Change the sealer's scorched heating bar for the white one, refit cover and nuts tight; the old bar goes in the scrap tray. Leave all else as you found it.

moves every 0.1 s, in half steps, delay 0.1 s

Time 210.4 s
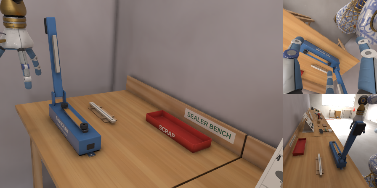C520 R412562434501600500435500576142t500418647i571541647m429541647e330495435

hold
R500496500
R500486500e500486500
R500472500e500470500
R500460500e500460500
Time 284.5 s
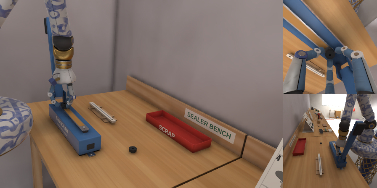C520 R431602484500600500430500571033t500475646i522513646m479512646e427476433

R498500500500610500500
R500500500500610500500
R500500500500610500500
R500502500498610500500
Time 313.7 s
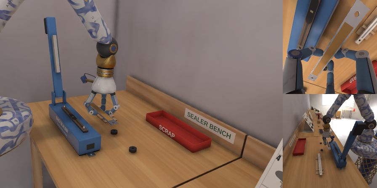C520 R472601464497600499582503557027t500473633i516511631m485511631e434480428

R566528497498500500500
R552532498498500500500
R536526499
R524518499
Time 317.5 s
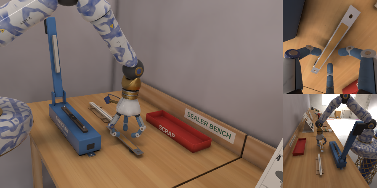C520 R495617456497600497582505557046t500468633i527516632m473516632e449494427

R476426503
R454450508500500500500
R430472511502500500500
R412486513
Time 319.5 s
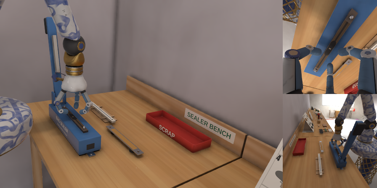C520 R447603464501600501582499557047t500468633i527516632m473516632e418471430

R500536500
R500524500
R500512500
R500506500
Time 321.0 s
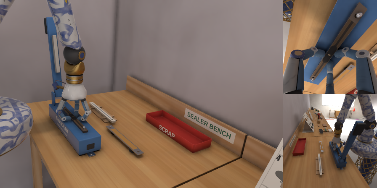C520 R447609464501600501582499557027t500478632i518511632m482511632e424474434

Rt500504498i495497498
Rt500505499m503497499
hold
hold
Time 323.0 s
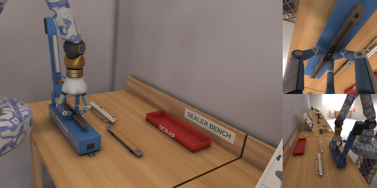C520 R447604464501600501582499557019t500480632i513510631m487510631e420471431

R520468503502500498500
R542472508
R571484513504500496500
R593494518506500492500
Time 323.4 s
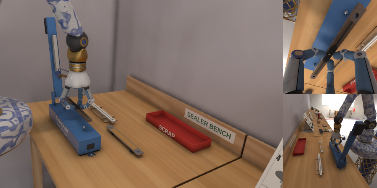C520 R450598465502600501582498557019t500480632i513510631m487510631e417470428

R601500520506500492500
R603500522506500492500
R605500522506500490500
R603502520506498490500
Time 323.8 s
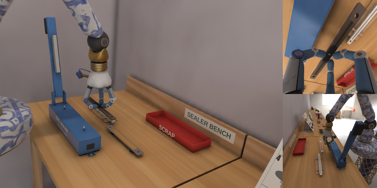C520 R472596470506600505582492557019t500480632i513510631m487510631e427475429

R603504520506498490500
R603504520508500490500
R603508520508500490500
R603510520506500490500
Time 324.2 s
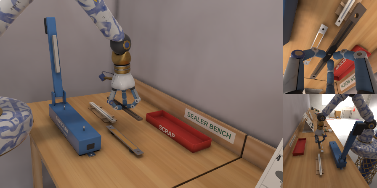C520 R492597473512599509581485557019t500480632i513510631m487510631e438483430

R605512522506500490500e554558502
R603514522508500490500e552562502
R599514518508500490500e546562506
R593512520506500490500
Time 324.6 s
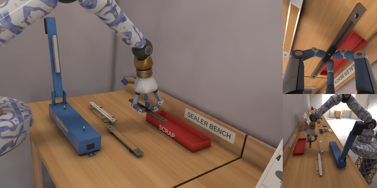C520 R518600478518597514579477556019t500480632i513510631m487510631e449496430

R581510517506500492500
R565508514504500494500
R546506510504500494500
R530504509
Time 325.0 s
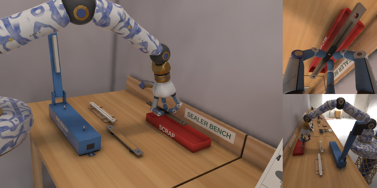C520 R534602481522596517578472556019t500480632i513510631m487510631e457509433

R516500503
hold
R500498500500500498500
hold
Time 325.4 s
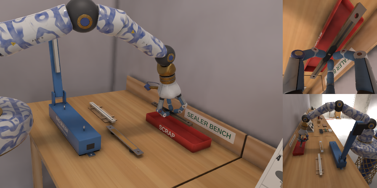C520 R540602482524595518578470555019t500480632i513510631m487510631e459513433

R500502502
R510508510
R523514519500502500500
R533524529
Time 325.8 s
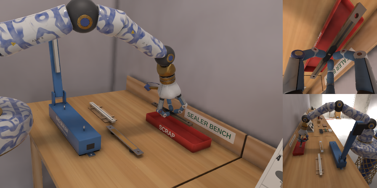C520 R541603483525595518577469555019t500480632i513510631m487510631e459514434

R537534531498504500500
R527544523
R515546513
R506540504
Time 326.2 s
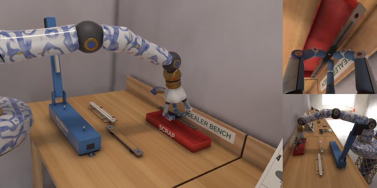C520 R547610489524596516579471554019t500480632i513510631m487510631e462531442

R502534502
R500524502
R500512500
hold
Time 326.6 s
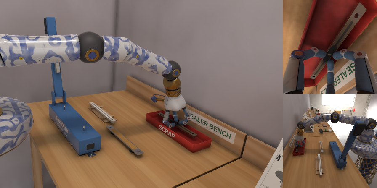C520 R548618490525595516579470554019t500480632i513510631m487510631e463537443

hold
hold
Rt500505498m502497499
Rt500502499i502499500m498499500
Rt500498499i506501501m494501501
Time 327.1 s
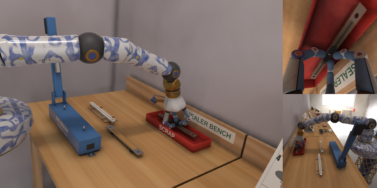C520 R548619490525595517579470554019t500480633i513510631m487510631e463537443

Rt500497500i508502502m493502502
Rt500496500i507502502m493502502
R500500500t500498501m496501501
Ri501500500m499500500
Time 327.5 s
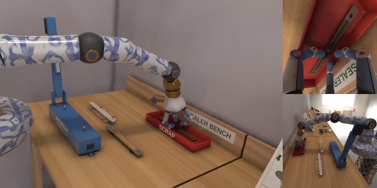C520 R548618490525595517579470554027t500478632i518511632m482511632e463537443

hold
R500488500500500502500
R500466500498500502500
R492446502496500504500
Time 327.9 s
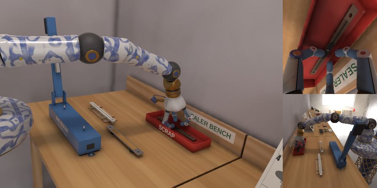C520 R548618490525595516579470554031t500476633i521512633m480512633e463538443

R480436505496500506500
R460448512496498506500
R431472521496498506500
R409488526494500508500
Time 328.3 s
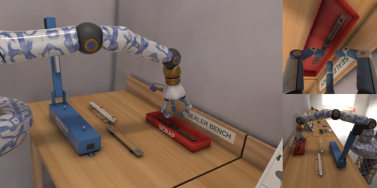C520 R545607491522597515580474555031t500476633i520511633m480511633e461528444

R401496526494500508500
R401498528494500508500
R401498528494500510500
R399500530494498510500e468456511
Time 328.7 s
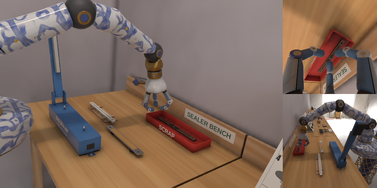C520 R526605496517598511580480556031t500476633i520511632m480511633e454510445

R401500530494498508500e470462511
R401498530494500508500e467464517
R401498528496500508500
R403500528496500508500
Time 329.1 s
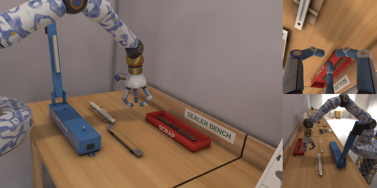C520 R501605503511599507581487557031t500476633i520511632m480511633e446501448

R403500528494500508500
R403500530494498508500
R407500528494498508500
R423504523496500508500
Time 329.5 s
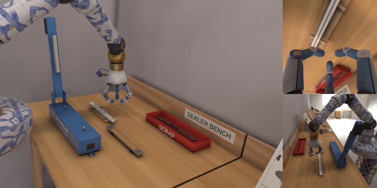C520 R480605509506600504581493558031t500476633i520511632m480511633e438494453

R445514516496500508500
R470522509
R488526502498500504500
R496520500
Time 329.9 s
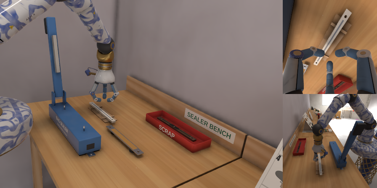C520 R467608513501600501581498558031t500476633i520511632m480511633e435494457

hold
hold
hold
R500522500t500495500i504503500m495503500
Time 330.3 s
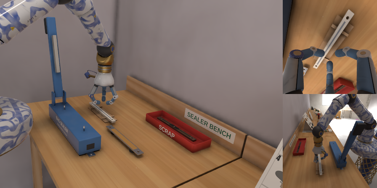C520 R466610513500600500582500558031t500476633i520511632m480511633e436496458

R498544498500502500500t500492500i507504500m493504500
R498552498
R498546498
R500530498
